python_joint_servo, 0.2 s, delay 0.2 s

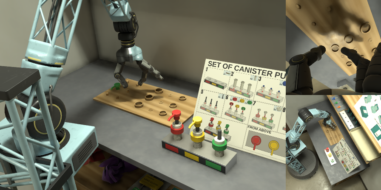R joints 21 27 20 116 -15 40 67, 631 -46 962, -1 -1 -100, 52 -85 0, 44, tips 0 -35 176, 30 123 159, 0 32 178, -30 124 157. Torso joints 503. Camera -602 -660 1637, 80 37 -48, 37 -92 -10
arm.servo_j([0.362, 0.474, 0.347, 2.022, -0.260, 0.699, 1.177])
arm.gripper.move(0.044)
arm.move_thumb(0.000, -0.035, 0.176)
arm.move_index(0.030, 0.123, 0.159)
arm.move_middle(0.000, 0.032, 0.178)
arm.move_ring(-0.030, 0.124, 0.157)
torso.move(0.503)

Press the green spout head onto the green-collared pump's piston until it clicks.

arm.servo_j([0.141, 0.576, 0.245, 1.883, -0.223, 0.714, 1.558])
arm.move_thumb(0.000, -0.035, 0.175)
arm.move_index(0.030, 0.125, 0.157)
arm.move_middle(0.000, 0.033, 0.177)
